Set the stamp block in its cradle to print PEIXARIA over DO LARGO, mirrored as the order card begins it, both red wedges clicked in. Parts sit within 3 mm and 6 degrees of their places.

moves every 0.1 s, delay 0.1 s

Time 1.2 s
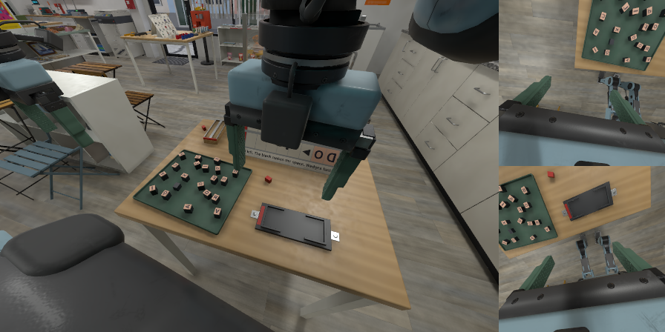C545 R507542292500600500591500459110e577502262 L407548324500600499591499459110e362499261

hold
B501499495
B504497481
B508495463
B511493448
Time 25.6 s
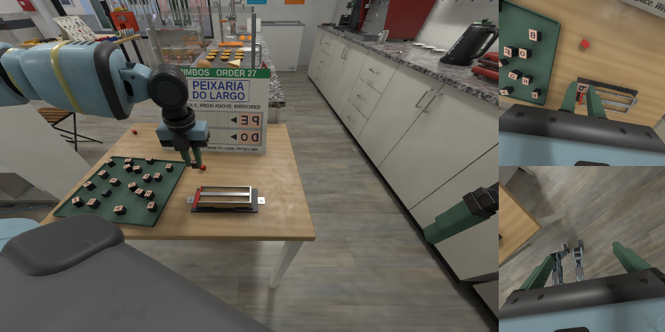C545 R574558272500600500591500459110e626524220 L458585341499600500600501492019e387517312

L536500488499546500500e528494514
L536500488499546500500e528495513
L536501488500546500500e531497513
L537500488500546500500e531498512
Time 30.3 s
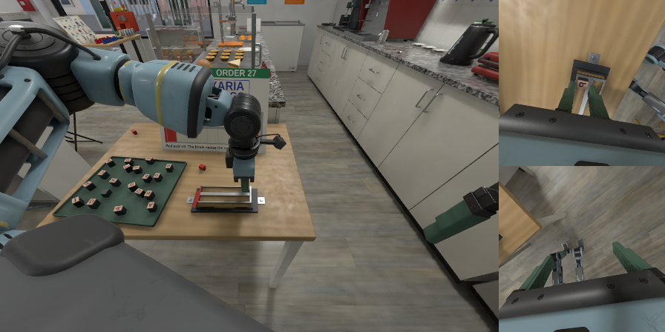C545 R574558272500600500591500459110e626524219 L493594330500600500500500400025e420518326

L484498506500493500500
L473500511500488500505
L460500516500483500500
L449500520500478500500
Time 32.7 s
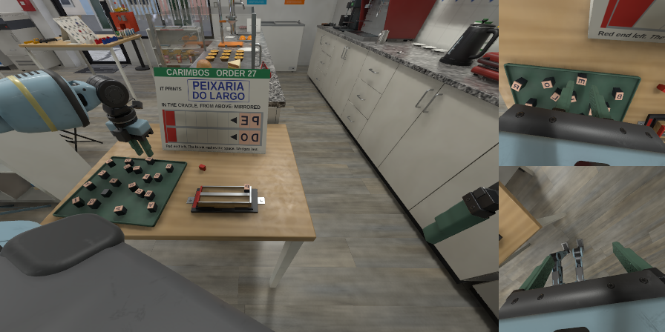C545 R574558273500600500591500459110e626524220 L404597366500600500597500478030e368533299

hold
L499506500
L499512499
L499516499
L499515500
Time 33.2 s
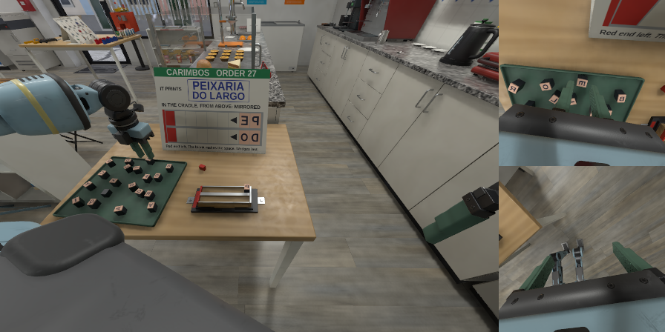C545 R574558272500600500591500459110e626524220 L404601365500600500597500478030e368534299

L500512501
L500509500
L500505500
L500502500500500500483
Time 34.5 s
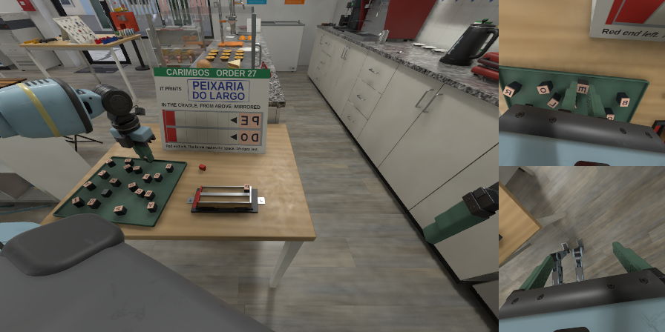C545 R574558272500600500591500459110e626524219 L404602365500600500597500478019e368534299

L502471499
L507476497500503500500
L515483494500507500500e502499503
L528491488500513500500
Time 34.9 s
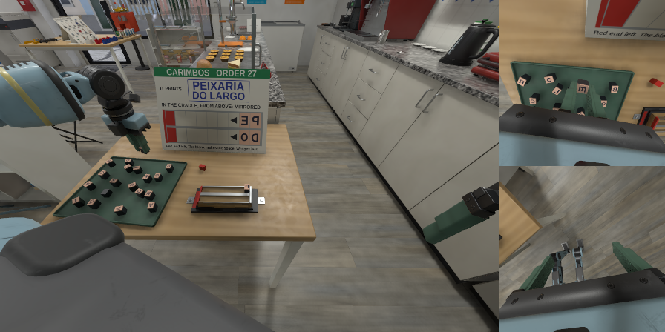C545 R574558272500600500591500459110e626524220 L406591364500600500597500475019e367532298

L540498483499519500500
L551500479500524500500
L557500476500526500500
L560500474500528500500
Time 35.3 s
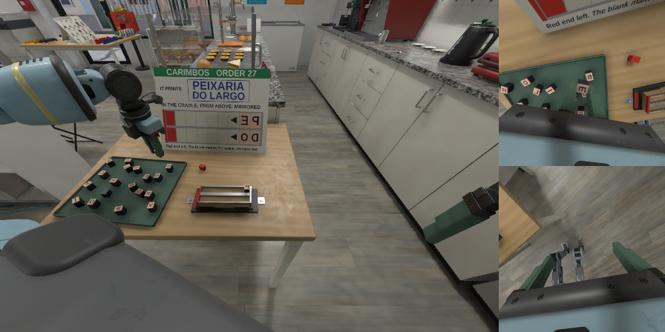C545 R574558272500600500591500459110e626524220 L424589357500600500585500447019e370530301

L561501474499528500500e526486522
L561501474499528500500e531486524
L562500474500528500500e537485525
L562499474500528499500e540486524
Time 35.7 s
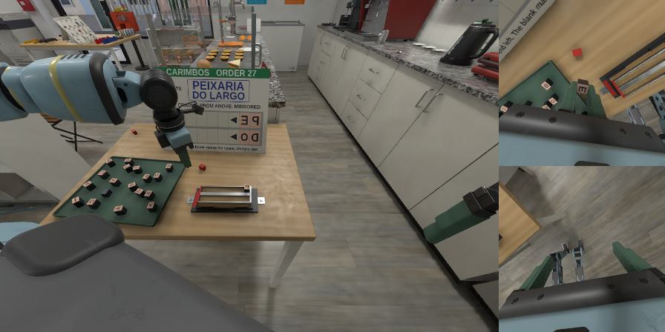C545 R574558272500600500591500459110e626524220 L454589345499600500552501415019e386522313

L561500474499528499500
L558500476500527499500
L553500478500525500500
L543501482500520500500
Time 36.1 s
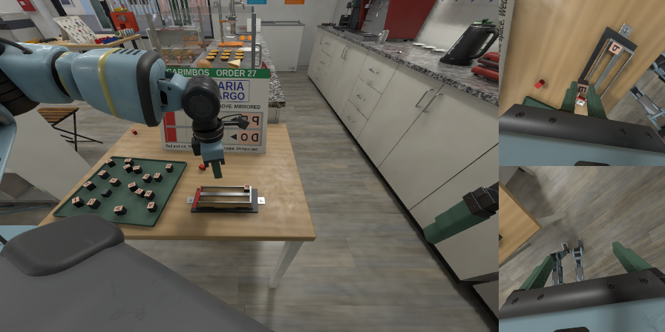C545 R574558272500600500591500459110e626524220 L479589334499600500515500401019e405516321

L532501487500515499500
L519503492500509499500e517504506
L509506496500504500500e508505504
L503511499
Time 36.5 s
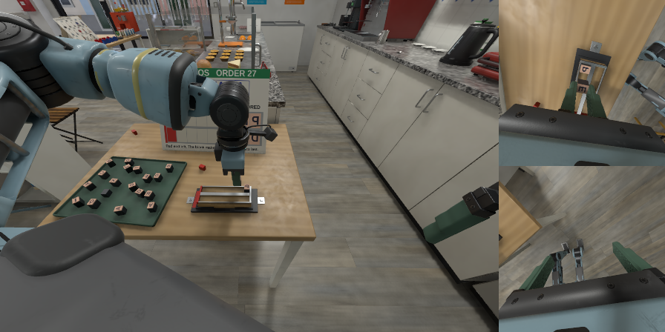C545 R574558273500600500591500459110e626524220 L488590330500600500499500400019e414516324

L500514500
L500512500
L500507501
hold
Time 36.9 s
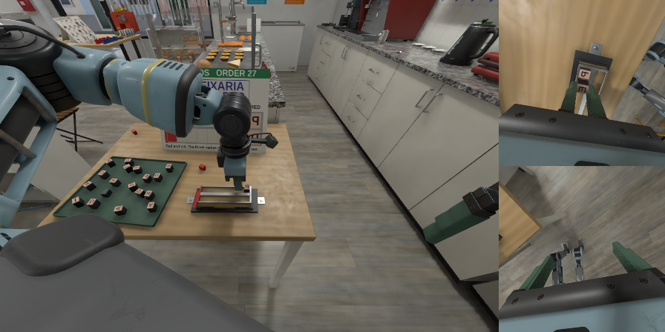C545 R574558272500600500591500459110e626524220 L489595330500600500499500400019e415518325

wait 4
L500501500
L501503500
L501505500
L501505500
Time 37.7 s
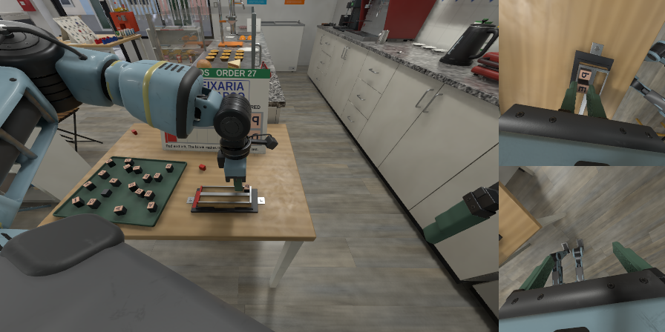C545 R574558272500600500591500459110e626524220 L489596330500600500499500400019e415518325

L502505500
L502505500
L502505500
L502504500
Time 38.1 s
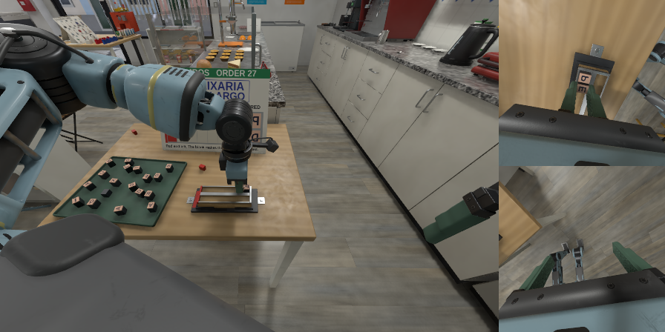C545 R574558272500600500591500459110e626524220 L489598330500600500499500400019e416519326

L501503500
hold
hold
hold
L500501500500500500510
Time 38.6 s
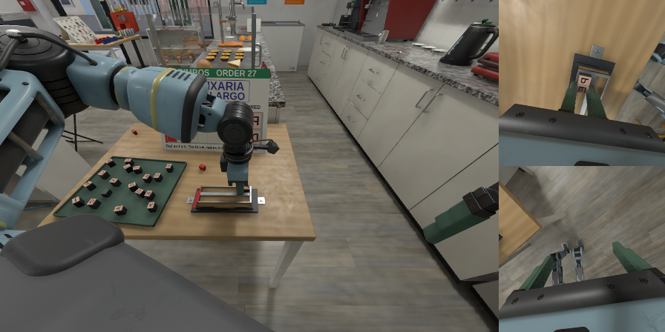C545 R574558272500600500591500459110e626524220 L490599330500600500499500400019e417519326

L500501500500500500506
hold
hold
L500498500
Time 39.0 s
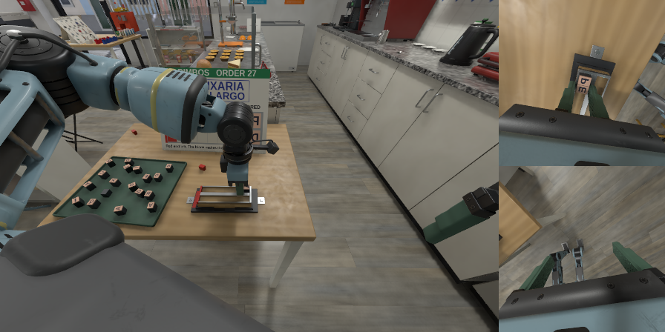C545 R574558272500600500591500459110e626524220 L490599330500600500499500400025e417519326

L500496500
L500491500
L500485500
L499485500
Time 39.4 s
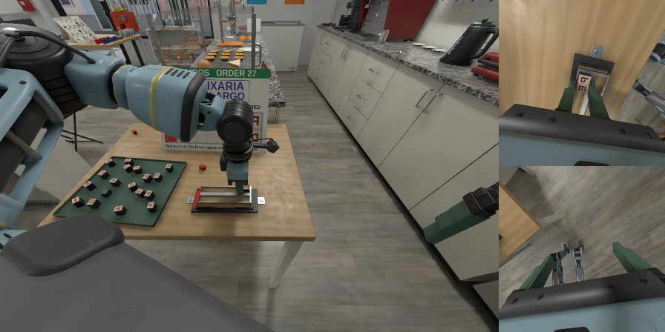C545 R574558272500600500591500459110e626524219 L490597330500600500499500400025e417518325

L497490501500498500500
L489495503500494500500
L478499506499488500500
L465500509499480500504e466507492
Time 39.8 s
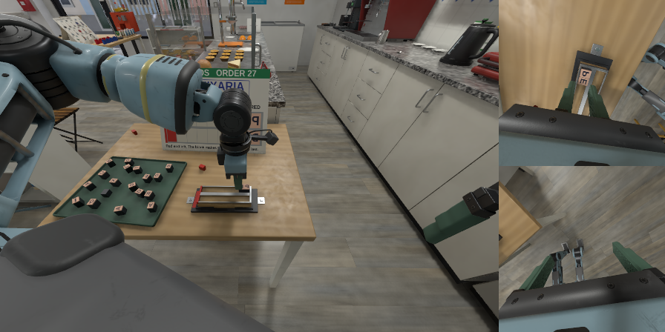C545 R574558272500600500591500459110e625524220 L488593331500600500503500400025e414516324

L453500512500473500500
L444500515501467500500
L439500516500464500500
L437500517500463500500e448516472
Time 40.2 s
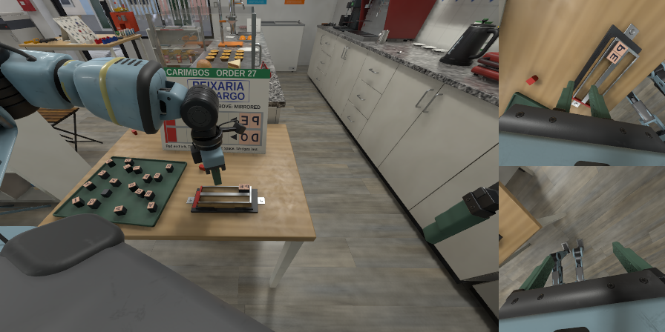C545 R574558272500600500591500459110e626524219 L466593337500600500546500411029e391520316

L436500517500463500500e451520469
L436500517500463500500e457521468
L436500517500463500500e463522468
L436500517500463500500e468525469
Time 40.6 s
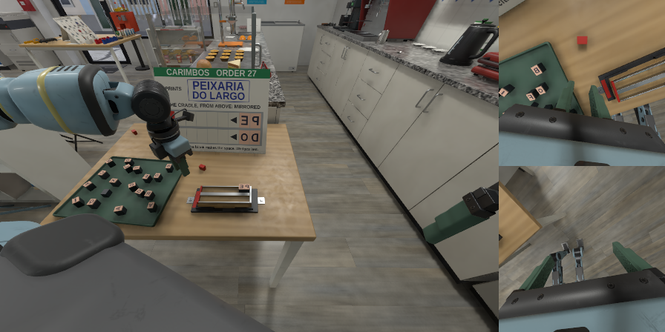C545 R574558272500600500591500459110e626524219 L438593344501600500586499449029e371529302

L436499518500463501500
L439500517500465501500
L445500515500468501500
L454500512500473500500
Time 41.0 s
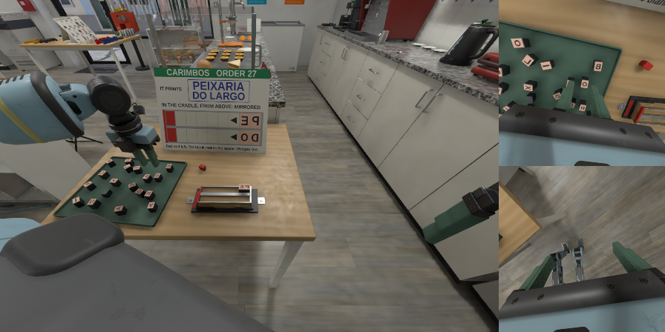C545 R574558273500600500591500459110e626524220 L415593350501600500600499493029e363537293

L466500510501480500500
L479504506501488501500
L491509503500495501500
L497511501
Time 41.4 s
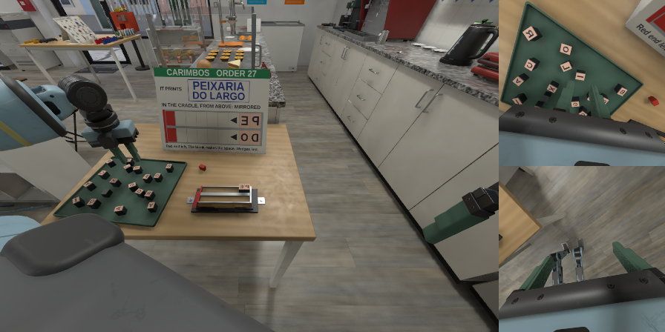C545 R574558273500600500591500459110e626524220 L399594354501600500597499524029e360541288

L500508501500500500500
L500505501
hold
hold
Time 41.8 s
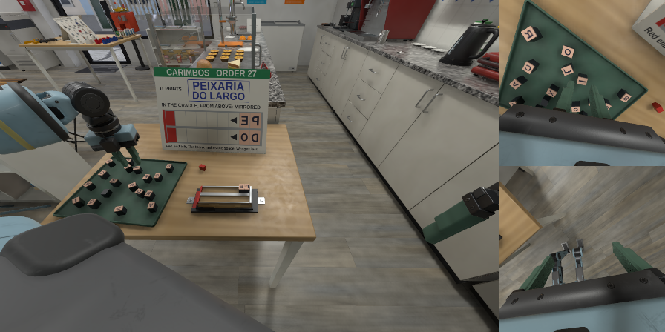C545 R574558273500600500591500459110e626524220 L399598354500600500597500526029e360541288

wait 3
L501505499
L501511499
L500515500
L500515501
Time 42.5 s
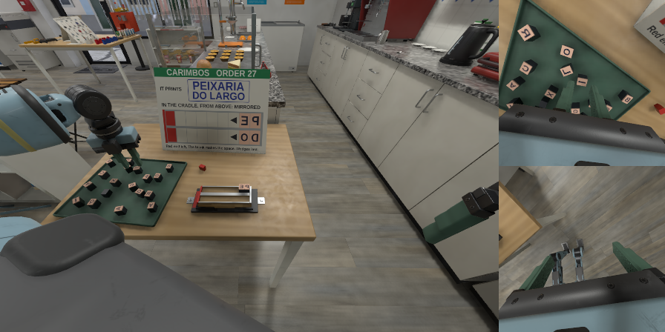C545 R574558273500600500591500459110e626524220 L399601354500600500597500526029e360542288

L500512500
L500509500
hold
L500501500500500500484
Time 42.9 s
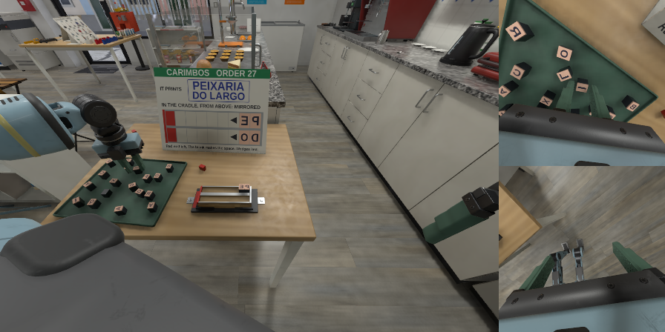C545 R574558273500600500591500459110e626524220 L399605354500600500597500526029e360542288

hold
hold
L500500500
hold
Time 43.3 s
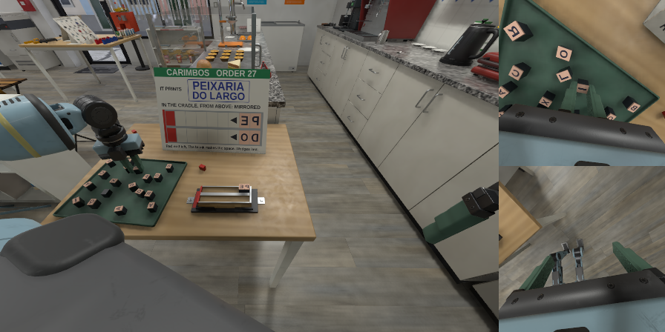C545 R574558273500600500591500459110e626524220 L399605354500600500597500526019e360542288

L500498500500500500493
L500494500500500500504
L500485500
L500476500
L501471499
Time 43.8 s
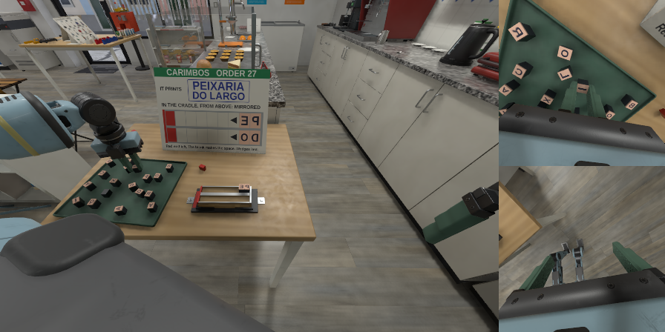C545 R574558273500600500591500459110e626524220 L399601354500600500597500526019e360542288

L503471499500502501500
L511477497500507501500
L523486494500514500500
L538494489500523500500
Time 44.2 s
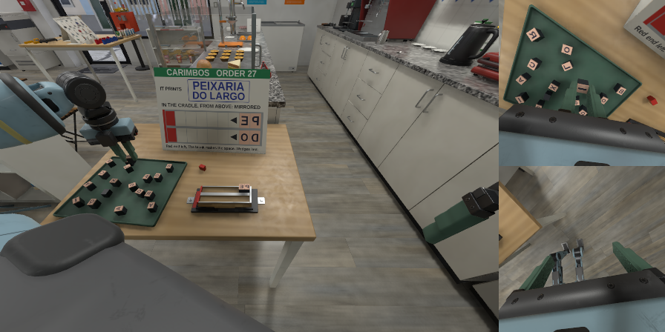C545 R574558273500600500591500459110e626524220 L402590353500600500598500519019e361539289

L551498486499532500500
L561500483499538500500e518482525
L566501481500541500500e524478528
L568501480500541500500e528476530
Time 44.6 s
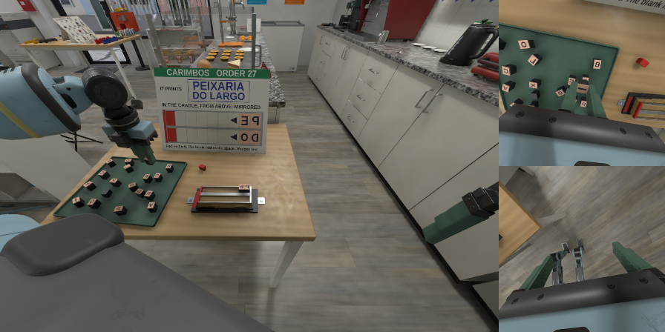C545 R574558272500600500591500459110e626524220 L421589348500600500597500478019e365534296

L568499481500542499500e535474532
L569500481499542499500e543476534
L568501481500542500500e549478533
L567500482500541500500e553482531
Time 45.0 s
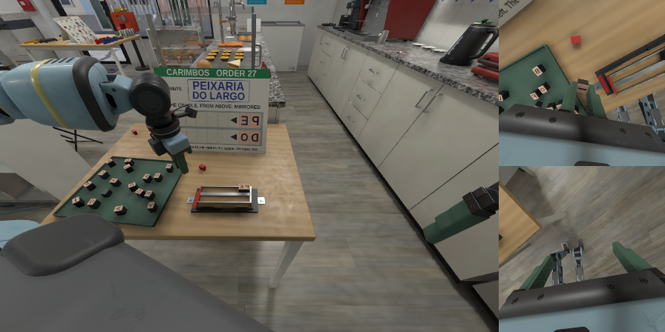C545 R574558272500600500591500459110e626524220 L454589339500600500560500420019e386520313

L564499483500539499500
L554500485500533499500
L542501489500526500500
L527502493500517500500
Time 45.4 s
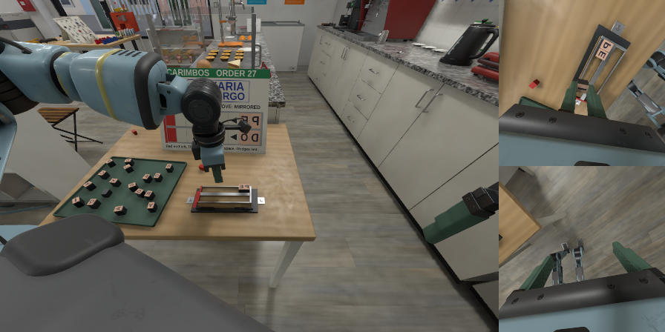C545 R574558273500600500591500459110e625524220 L476589332500600500516500401019e403516321

L514504497500509499500
L505510499
L501515500
L500513500
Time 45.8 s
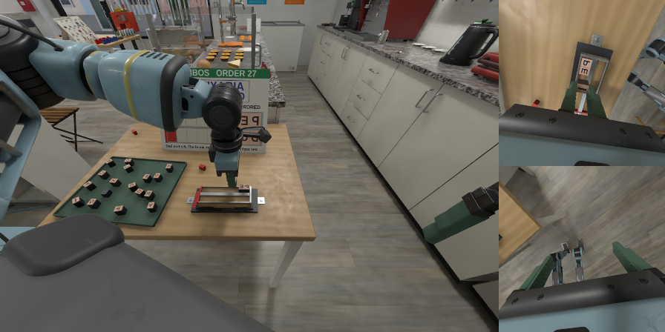C545 R574558273500600500591500459110e626524220 L484592330500600500499500400019e411517324

L500507501
L500503500
hold
hold
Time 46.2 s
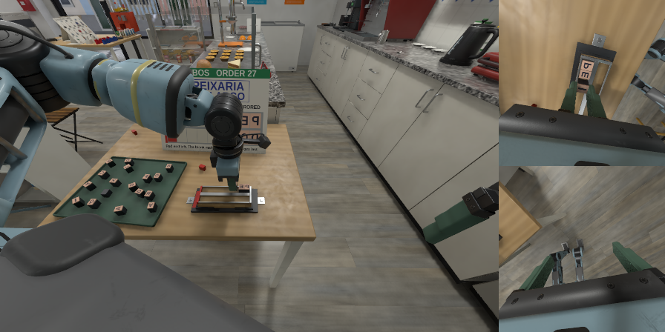C545 R574558273500600500591500459110e626524220 L484595330500600500499500400019e411517324

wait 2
L500501500
L501504500
L502505500
L502505500e503505502
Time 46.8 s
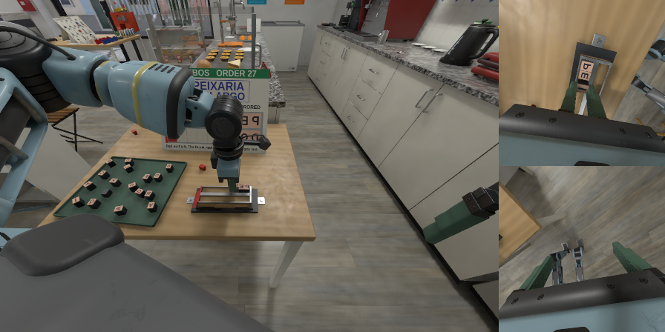C545 R574558273500600500591500459110e626524220 L485596330500600500499500400019e411518324

L502505500e502506502
L502506500
L502505500
L501503500
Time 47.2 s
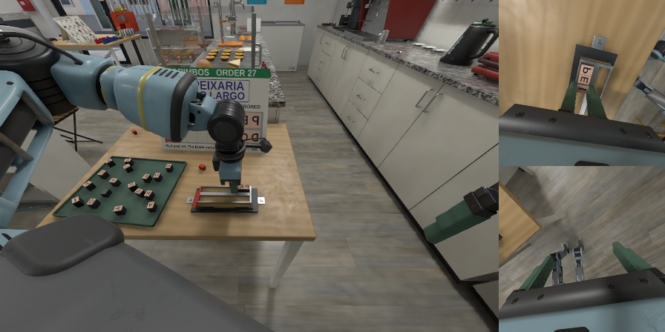C545 R574557272500600500591500459110e626524220 L486598330500600500499500400019e413519325

hold
L500501500
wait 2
L500501500500500500510
L500501500500500500506
hold
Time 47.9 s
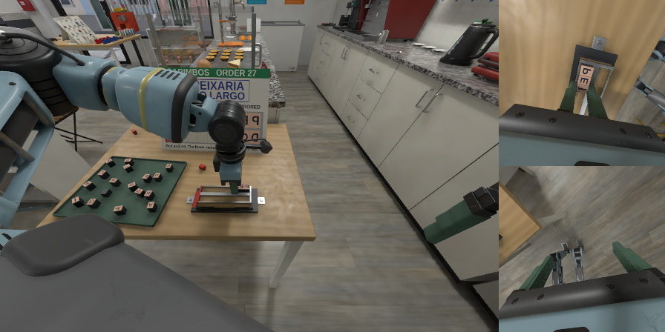C545 R574557272500600500591500459110e626524220 L486599330500600500499500400028e413519325

hold
L500498500
L500495500
L500491500
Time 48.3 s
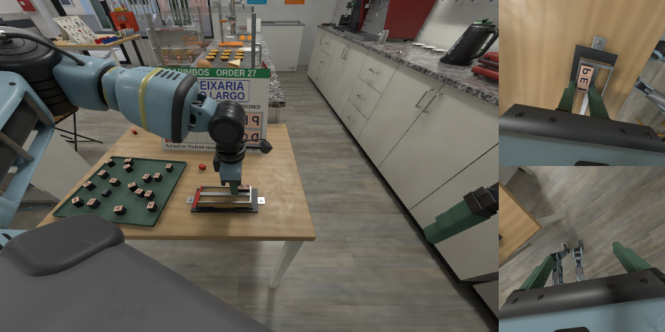C545 R574557272500600500591500459110e626524220 L486598330500600500499500400025e413519325

L500486500
L498485500500501500500
L496490501500502500500
L487496502500506500500
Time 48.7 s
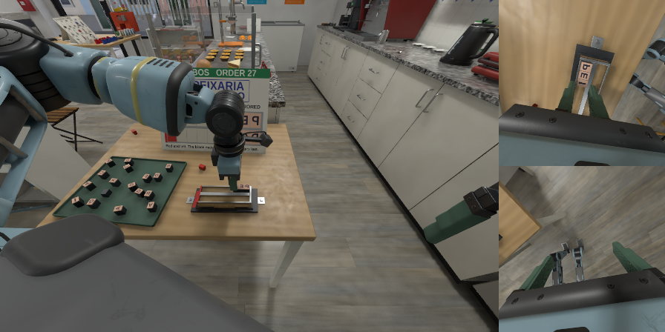C545 R574557272500600500591500459110e626524220 L485593330500600500498500400025e411517324

L476499503500512500500
L461500505500519500505
L448500506500526501500e450514482
L439500507500530501500
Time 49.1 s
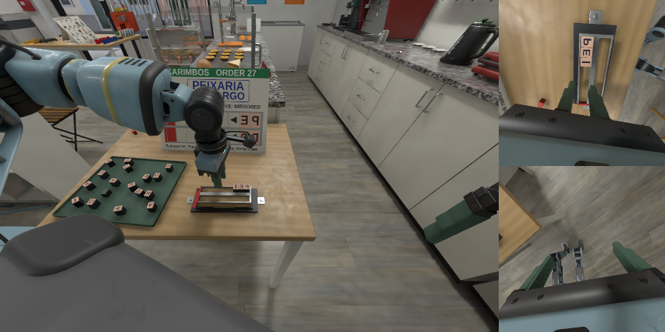C545 R574558272500600500591500459110e625524220 L472593332500600500477500403030e401518321

L435500508500532500500
L433500508500534500500
L432500507500534501500
L432500508500534501500
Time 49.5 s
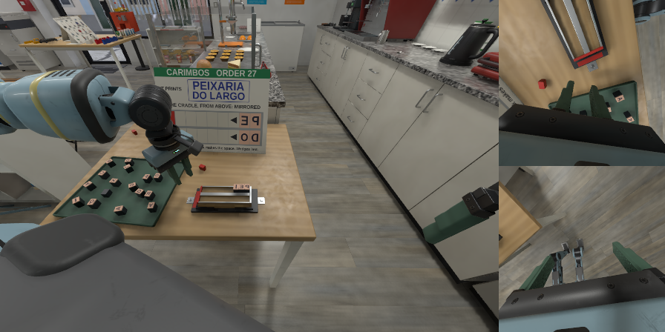C545 R574558272500600500591500459110e626524220 L441593335501600500430500428030e372530303

L433500508500534501500
L432500508501534501500
L432500508501534501500
L434500508500532502500
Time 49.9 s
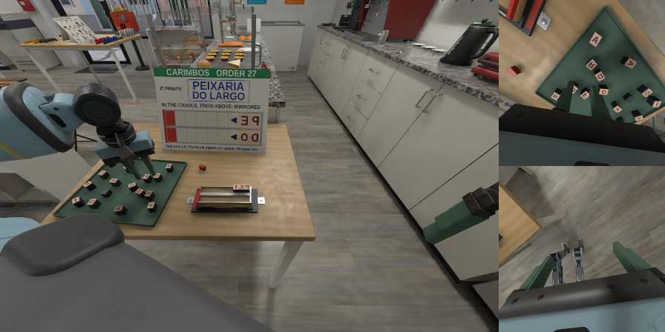C545 R574558273500600500591500459110e626524220 L412593338501600500404501471030e358544284

L439500508500530502500e488519471
L449500507500526501500
L462500505500519501500
L476502504500512501500
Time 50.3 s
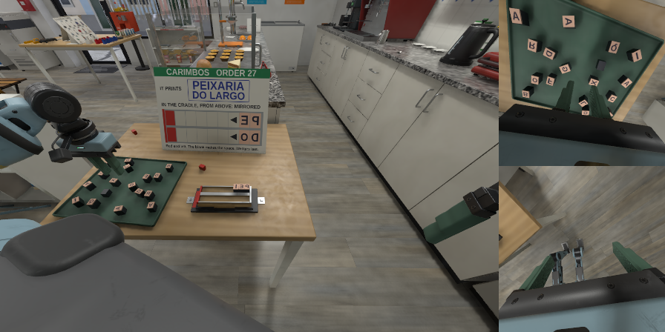C545 R574558272500600500591500459110e626524220 L391593341501600500400501508030e354551274

L488508502500506501500
L496511501
L499509501
L500505501
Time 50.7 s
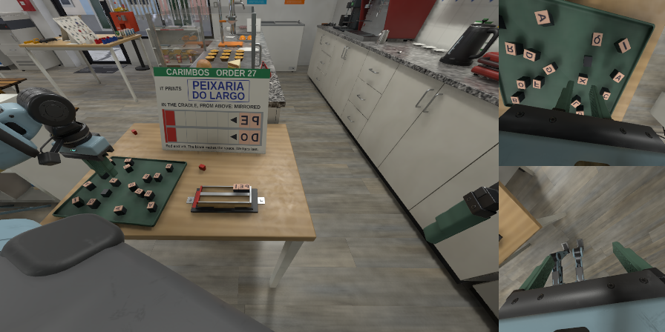C545 R574558272500600500591500459110e626524220 L387597341500600500401500513030e354552273

hold
hold
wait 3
L500505500
L499511501
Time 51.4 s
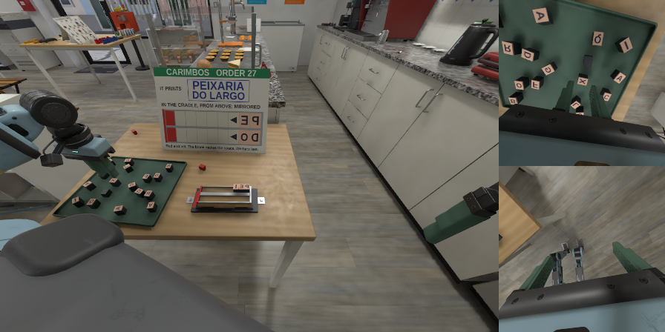C545 R574558272500600500591500459110e626524220 L387597341500600500401500513030e354552273

L499515501
L499515500
L500512500
L500508500
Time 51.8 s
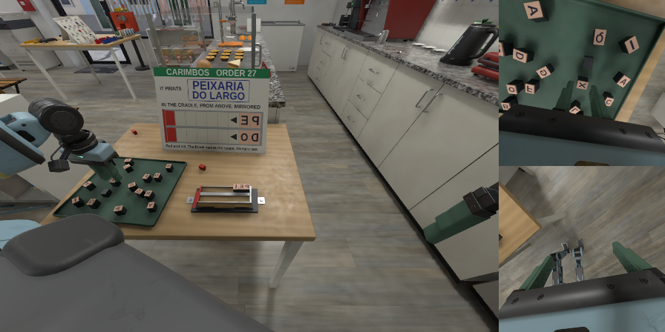C545 R574558272500600500591500459110e626524220 L387603341500600500401500513030e354552272

hold
L500502500500500500483
hold
L500500500
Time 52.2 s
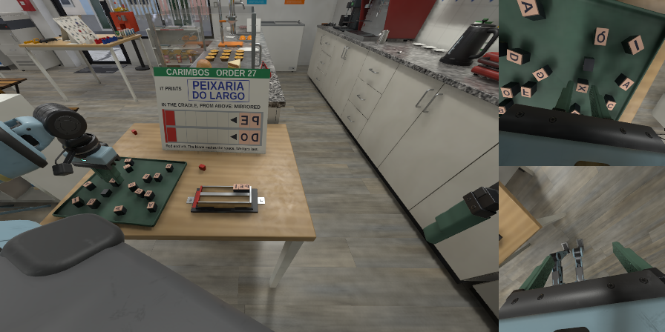C545 R574558272500600500591500459110e626524220 L387605341500600500401500513029e354552272

hold
hold
L500498500500500500493
L500494500500500500504
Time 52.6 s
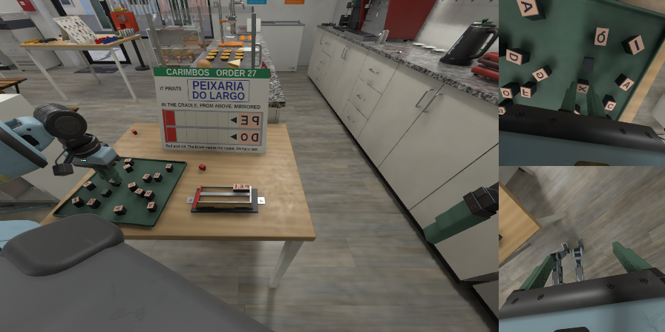C545 R574558272500600500591500459110e626524220 L387605341500600500401500513019e354552272

L500486500
L501478500
L501473499
L502472499500499500500
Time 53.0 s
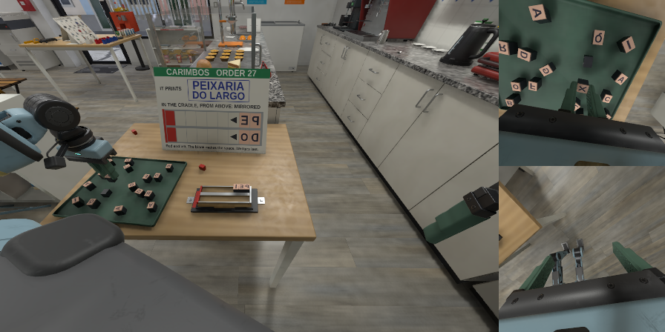C545 R574558272500600500591500459110e626524220 L387596341500600500401500513019e354552273

L508477499500496500500
L517485498500491500500
L532493496500484500500
L545498495500477500500
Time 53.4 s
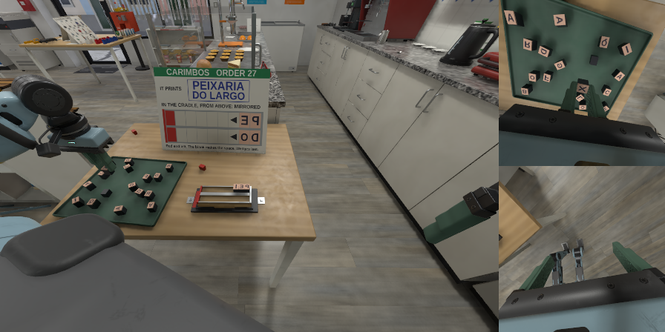C545 R574558272500600500591500459110e626524220 L392589341500600500400500503019e355551275

L556500493500471500500
L563500492500467499500
L566500492500465499500
L567500492500464499500
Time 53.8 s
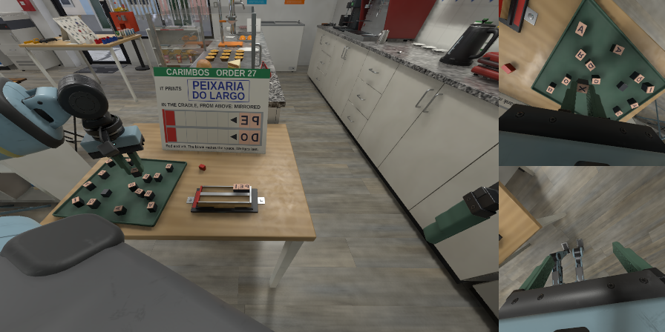C545 R574558272500600500591500459110e626524220 L421589337499600500411499455019e361539290

L568500492500464499500e533469543
L568500491500465498500
L568501491500465498500
L567500492500464499500
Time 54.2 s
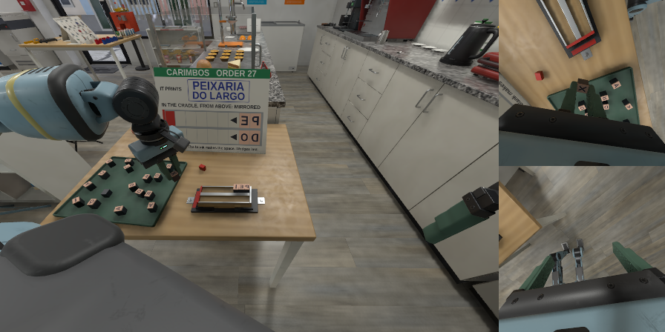C545 R574558273500600500591500459110e626524220 L445589334499600500440500420019e373529303

L565500493500466499500e556478535
L561500494500468499500
L550500495500474499500
L537500496500480499500
